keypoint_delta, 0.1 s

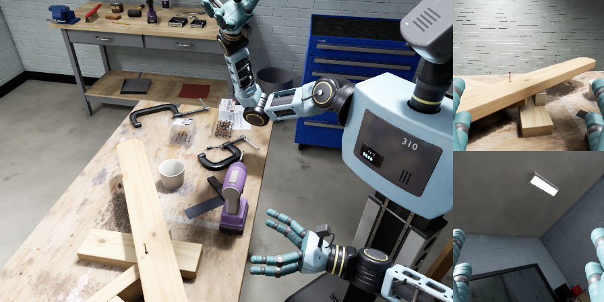R 18 174 752, 1 -72 -69, -73 46 -50, 112, tips 19 -66 131, 19 66 131, -19 66 131, -19 -66 131. L 81 613 467, -94 0 33, 33 0 94, 112, tips 19 66 131, 19 -66 131, -19 -66 131, -19 66 131. Camera 1734, 0 62 79, 100 0 0

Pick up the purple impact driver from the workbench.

R466503483336468603525475504t500500500i500500500m500500500r500500500 L500500500t500500500r500500500
